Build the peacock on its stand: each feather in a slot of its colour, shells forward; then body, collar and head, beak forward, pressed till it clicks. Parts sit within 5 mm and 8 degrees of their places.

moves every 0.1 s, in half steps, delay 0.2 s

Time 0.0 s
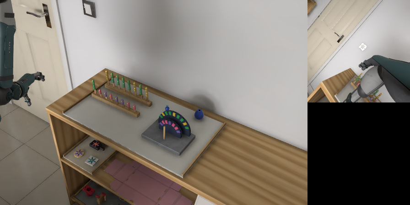C539 R377715539511588547528452583096t515488623i521606624m504606625e375599518

hold
B505500500
B517500500
B534500500
B547500500
B554500500
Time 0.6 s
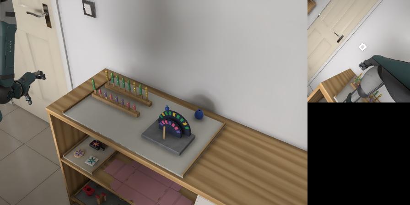C539 R378715542511588547528452583096t515488623i521606624m504606625e376599521

B553500499
B546500499
B533500500
B516500500
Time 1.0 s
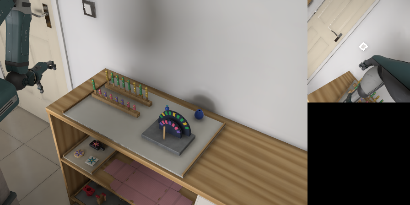C539 R385715563511588547528452583096t515488623i521606624m504606625e382599540

B503500498
B499500493
B500500486
B501500479
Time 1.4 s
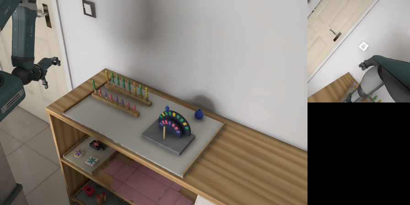C539 R387715569511588547529452583096t515488623i521606624m504606625e385599548

R503502503 B502500473
B502500468
B502500463
B502500457
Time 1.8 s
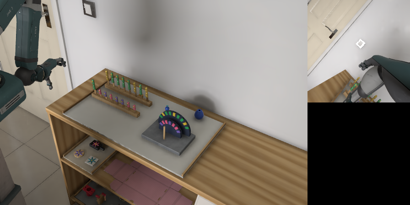C539 R394715567514588546534452581096t515488623i521606624m504606625e390599547

B503500452
B504500447
B504500442
R502500499 B504500437
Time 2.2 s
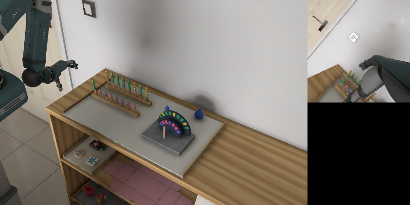C539 R408715563520588544544452576096t515488623i521606624m504606625e400599543

B504500432
B504500429
B505500425
B505500422
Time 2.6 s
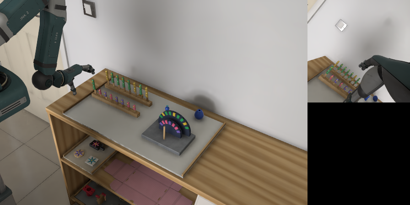C539 R427715553528588539557452567096t515488623i521606624m504606625e415599536

R502500499500500500500 B505500418
B505500416
B505500414
B506500412
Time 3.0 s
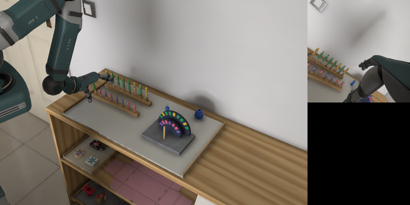C539 R447715537536588532571452552096t515488623i521606624m504606625e432599523

B506499410
B506499409
B505499409
B505499409
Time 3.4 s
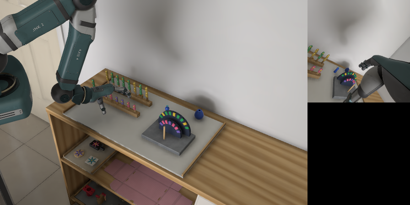C539 R465715515543588522581452533096t515488623i521606624m504606625e446599505

B506499409
B506499409
B506499410
B505499412
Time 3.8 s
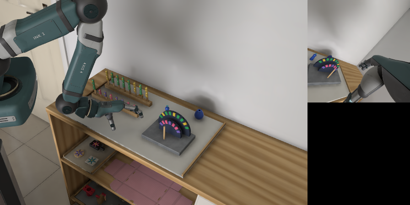C539 R476715487547588510587452511096t515488623i521606624m504606625e456599483

B505499415
B505499417
B505499419
B505500423
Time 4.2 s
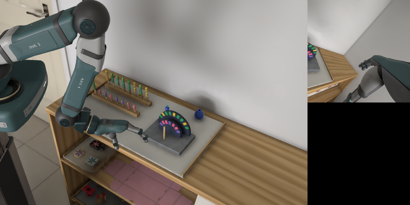C539 R480715459548588498587452489096t515488623i521606624m504606625e459599459

B505500426
B504500430
B504500433
B504500438
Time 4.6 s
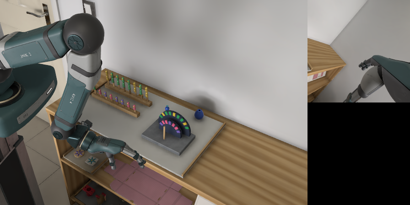C539 R478715434546588488583452470096t515488623i521606624m504606625e458599438

R498500501 B504500442
B503500447
B502500453
B502500459
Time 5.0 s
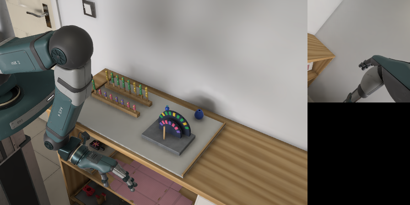C539 R472715415543588480576452456096t515488623i521606624m504606625e453599422

R501498502 B502500464
B502500469
B502500475
B501500481
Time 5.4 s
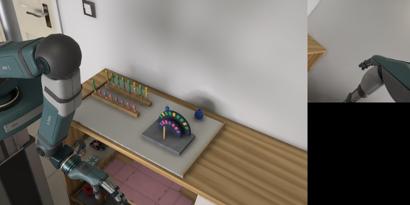C539 R467715403541588475571452448096t515488623i521606624m504606625e448599412

B501500487
B500500493
hold
hold
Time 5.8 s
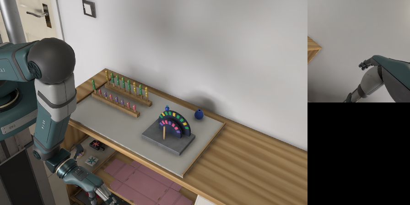C539 R464715398540588473568452444096t515488623i521606624m504606625e445599407

hold
Rm500498500
Ri498500500m500481499
Ri496500500m500456485
Ri495500500m501444462
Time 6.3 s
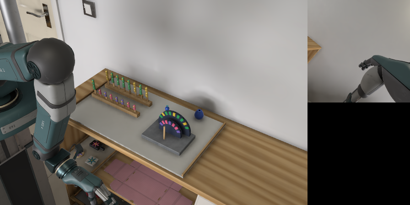C539 R464715398540588473568452444096t515488623i521606624m504606625e445599407

Ri496500500m502456456
Rm502480467
Rm501495485
Rm501498493
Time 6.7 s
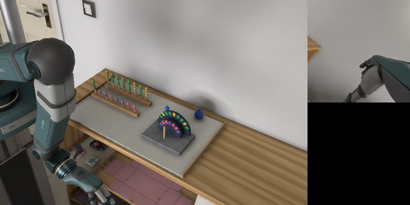C539 R464715398540588473568452444074t515488623i517605624m505549593e445599407

Rm500500495
Rm500500496 B500500505
B500500517
B500500528
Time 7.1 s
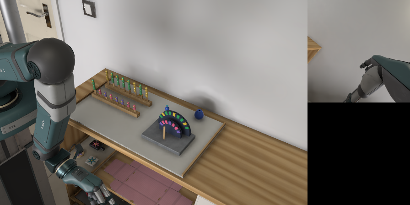C539 R464715398540588473568452444071t515488623i516605624m506543576e445599407

R501500502 B500500529
B500500517
hold
R499500498
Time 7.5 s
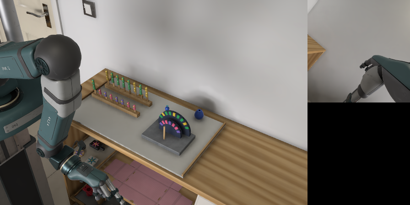C539 R468715404541588475571452448072t515488623i516605624m506544574e448599412

hold
hold
hold
R517498516501492502500t500501500i500499500
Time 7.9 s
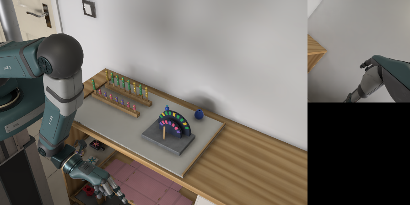C539 R468715405541588476572452449072t515488623i516605624m506544574e449599412

R538496534501486504500t500503501i500498501
R562494556504478505500
R575492571504472507500t500504501i500497501
R578488583503470510500t500503501
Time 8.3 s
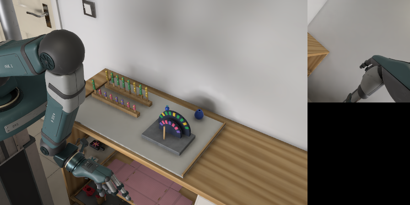C539 R472715408541588478574453452070t515489623i516604624m506544574e450598416

R574484588503470510500t500503501i499497501
R569482594502470508500t500505501i500494501m500500499
R562480598502470508500t500504500i500496500m500499500
R556478600502472508500t500508502i500491502m500500499
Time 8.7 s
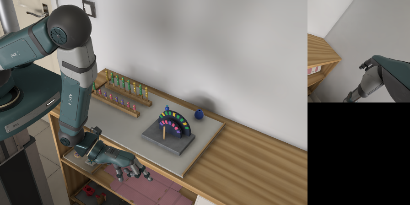C539 R487713423539591488585459468065t515492624i515601625m506544574e452589431

R549476604503472510500t500501499i500499499m500500501
R542474606500472508500t500504501i500495501m500500499
R534472611500472508500t500512501i500487501m500500497
R528470611500474508500t500500499i500500499m500500501
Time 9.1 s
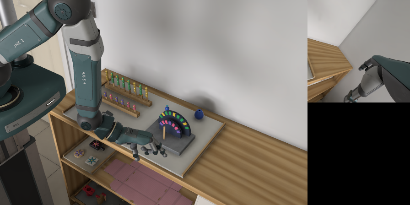C539 R499709443535593497592465485055t515499626i515594627m506544574e450582446

R522468612500474508500i500502499m500500501
R514466613500474508500t500494498
R508466613500474506500t500500499i500501499
R502464613500474506500t500502500i500497500
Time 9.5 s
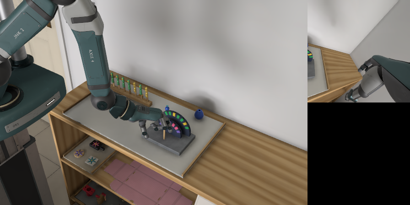C539 R505703465530595503595470503049t515502625i515590626m506543574e445575458

R495464613498474507500t500512501i500487501m500500498
R486462611498474507500t500504500i500496500m500500501
R482460610498476507500t500513500i500488500m500500498
R475458608498476507500t500499499i500502499m500500501
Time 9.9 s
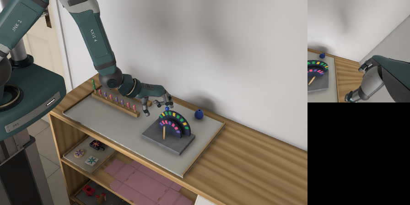C539 R505696488524597506595475521047t515503625i515588626m506543574e437569468

R468458606498476507500t500508499i500492499m500500498
R461458604498476507500t500496500i500505500m500500501
R457456604498476507500t500499500i500503500m500500501
R451454599498476507500
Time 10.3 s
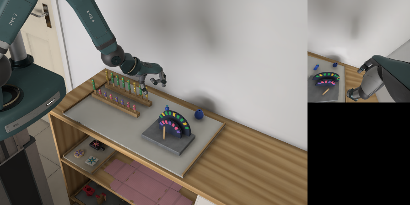C539 R501688509518598508590480538037t515510625i515582625m506543573e428564474

R446454594496476508500t500501500i500500499
R441452592495476506500i500498500
R436452589495476506500t499500500i500499500
R430452585497476505500t500506499i500494500m500500499
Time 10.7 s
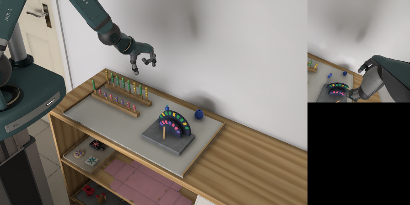C539 R492678529512599508584486553039t515510625i515584625m506543574e419560477

R426450580495478506500t500504500i500497500m500500501
R423450574495478506500t501509499i501491499m500500499
R417448570495478506500t500502500i500499500m500500501
R413450565495476506500t500504500i500494500m500500499
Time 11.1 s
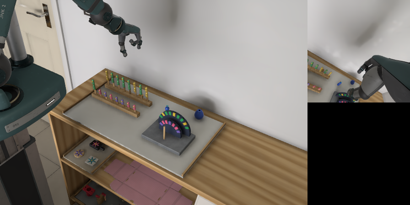C539 R478669546507600506574491567033t515514624i515579625m506543574e410557478

R410448560495476506500t499499500i499501500m500500501
R408448556495476504500t500503500i500496500m500500499
R409450551495478504500t500499500i499500500m500500501
R421456541495482504500t500501500i500501500
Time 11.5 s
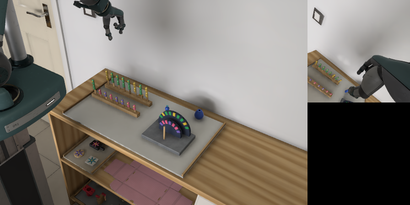C539 R461658558503600503562496578026t515518624i515575625m506543574e401554476

R439466532497486503500
R464482520499492503500i500501500
hold
hold
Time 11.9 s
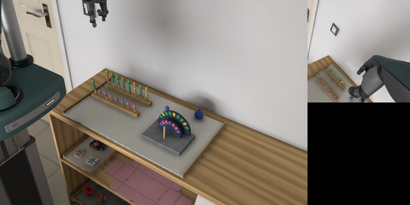C539 R446649567501600500551500586026t515518624i515576625m506543574e395552474

hold
hold
hold
R497500499
hold
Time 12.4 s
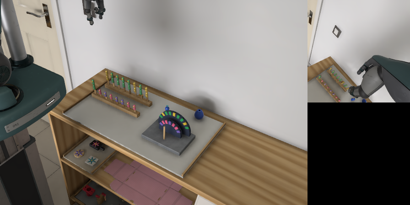C539 R444648568500600500550500587026t515518624i515576625m506543575e395552474

hold
R500500500
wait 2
R500502500
R500508500e500508500
R500516500e500518500
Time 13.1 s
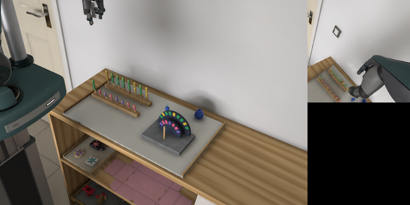C539 R444648568500600500550500587026t515518624i515576625m506543575e395552474

R500526500e499528498
R500534500e499536498
R499544498e500542500
R499552498e501544504
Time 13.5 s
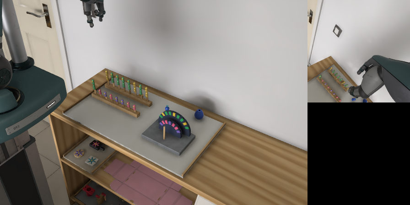C539 R444652568500600500550500587026t515518624i515576625m506543575e395555474

R500552500e504544505
R500546500e501544502
R500544500e500544500
R500544500e500544500
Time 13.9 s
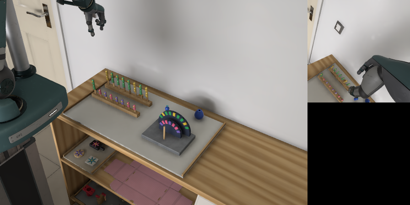C539 R444662568500600500550500587026t515518624i515576625m506543575e395564475

R500542500e500544500
R500542500e499544498
R499544498e500544500
R499544498e500544500
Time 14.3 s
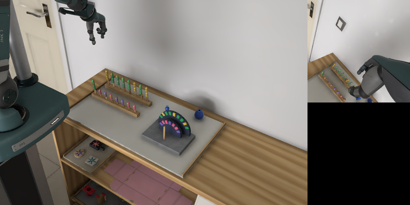C539 R444671568500600500550500587026t515518624i515576625m506543575e395573475

R500544500e500544500
R500542500e500544500
R500540500e499542498
R500542500e500542500
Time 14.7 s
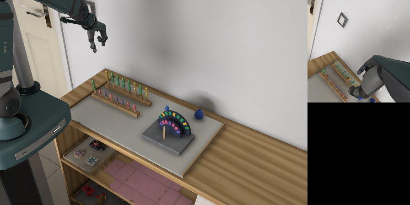C539 R444680568500600500550500587026t515518624i515576625m506543575e395582475

R500542500e500544500
R500544500e500544500
R500544500e500544500
R499544498e500544500
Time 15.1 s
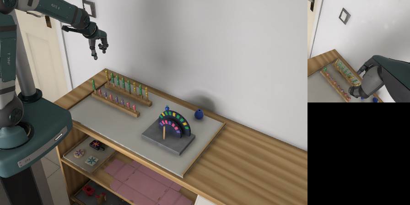C539 R444689568500600500550500587026t515518624i515576625m506543575e395591475

R499544498e500544500
R500540500e499544498
R500544500e500544500
R500544500e500544500
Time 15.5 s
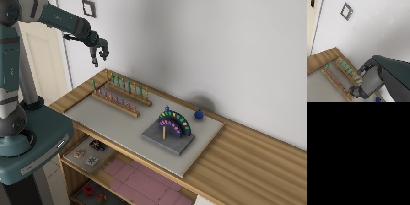C539 R444698568500600500550500587026t515518624i515576625m506543575e395600475

R500544500e500544500
R500542500e499544498
R497540499e499544498
R499534498e497542497
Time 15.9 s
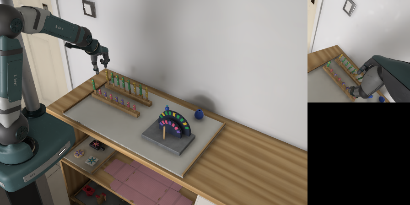C539 R444707568500600500550500587026t515518624i515576625m506543575e395610475

R500526500e496538495
R500518500e499524498
Re500510500
hold
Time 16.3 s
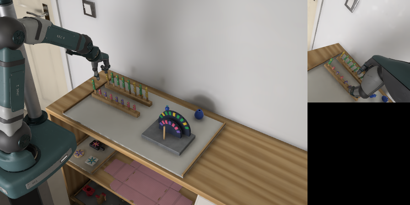C539 R444714568500600500550500587026t515518624i515576625m506543575e395618474

hold
R499522511503502501500t500501500i500499500m500500499
R499544523506504505500
R497568539508508506500
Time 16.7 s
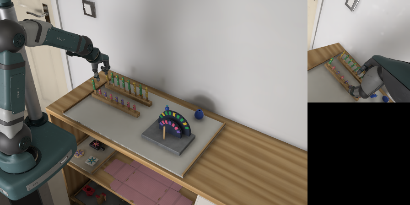C539 R444715568500600500550500587026t515518624i515576625m506543575e395619474

R496580547511510507500
R495590550513510508500t500504500i500496500m500500501
R495590550513510508500
R496590549513510508500t500504500i500496500
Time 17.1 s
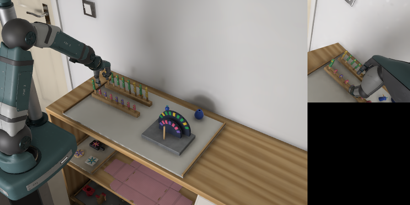C539 R443730576496600506555497584025t515519624i515575625m506543574e399623484

R497586545513510507500t500504500i500496500
R495574531510506505500i500496500
R495556518505504503500t500503500i500496500
R498538507t499500500i500499500m500500499
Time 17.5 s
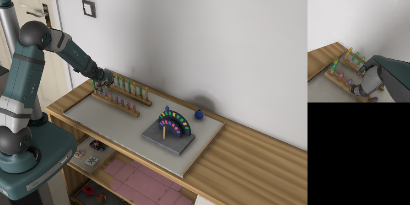C539 R442748586491599514561494579018t516524624i515570625m506543574e406632499

R498526501t499500500
R500514500i500499500
Ri500499500
Rm500500499
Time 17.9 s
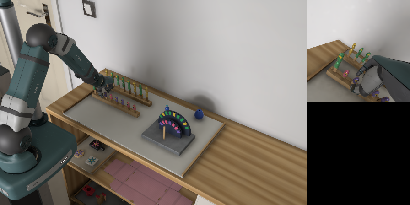C539 R442755588490598516561493579016t515525624i515568625m506543574e408637505

Rm500500501
Rt501501500m500501500
hold
Rm500500499
Rt500501500i500499500
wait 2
R502496499t500501500m500500501
R502494499
Rt500504500i500496500
Rt500504500m500500501
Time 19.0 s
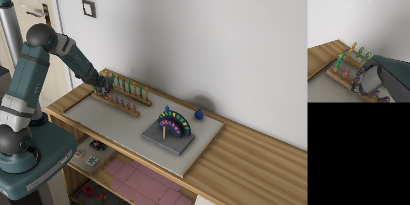C539 R442755588490598516561493579014t515526624i516567625m506543573e408637505

Rt500504500i500496500
Rt500504500i500495500
Rt499504500
Rt499504500i500495500
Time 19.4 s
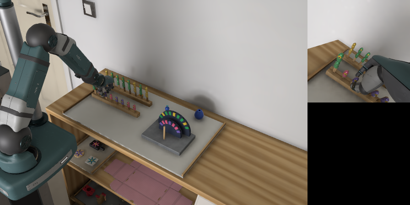C539 R442755588490598516562493579008t516530624i516563625m506543574e408637505

Rt500504500i501495500
Rt500504500i501495500
Rt500501500i500498500
R500498500i500499499m500500499
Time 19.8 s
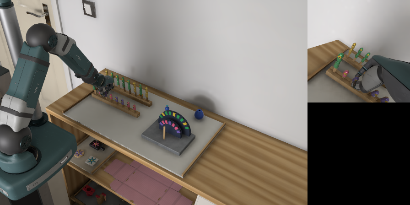C539 R442755588490598516561493579001t515534624i516558626m506543574e408637505

R500492500
R500486500
R500480500m500500499
R500482500
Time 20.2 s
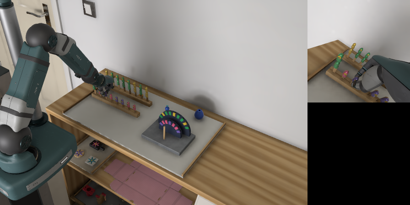C539 R442754588490598516561493579001t515534625i516557625m506543574e408637504

R500488500
hold
hold
hold
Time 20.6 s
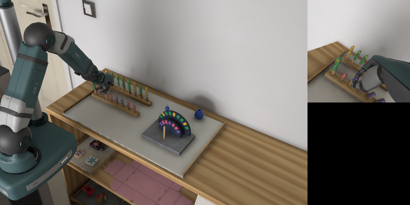C539 R442751588490598516562493579001t515534625i516557625m506543573e407635503

hold
R500486500
R501470497t501501499
R506448494501500497500
R513430488500498494500
R523414480499494490500
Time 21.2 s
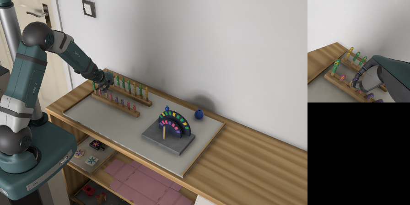C539 R443748588490598516562493579001t515534624i516557625m506543573e407634501

R533408473498492486500t500501500
R546412465498494482500
R555424456498494482500
R569448445496498480500
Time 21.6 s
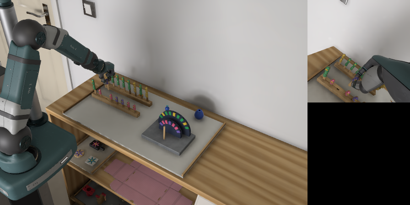C539 R447732584497599515558489580001t516534624i516557625m506543573e403627491

R578470440496500480500
R585492436494502481500
R587504435494504481500
R588510433495506483500
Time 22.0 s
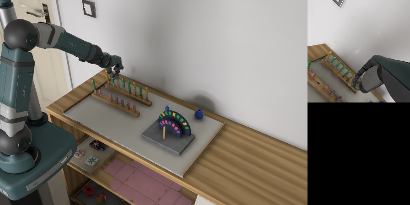C539 R460720574510599514555483582001t515534624i516557625m506543573e402622481

R588510433493506483500
R588510433492506481500
R588510433492506481500
R588510433490506482500
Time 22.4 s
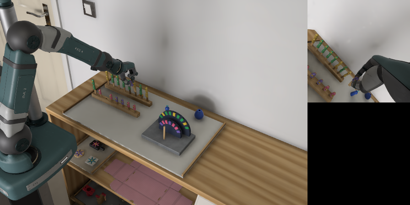C539 R478721560523597509555480581001t515534624i516557625m506543573e406623478

R586510433490506482500
R586510433490506482500
R588508433488504483500
R588510433486504483500
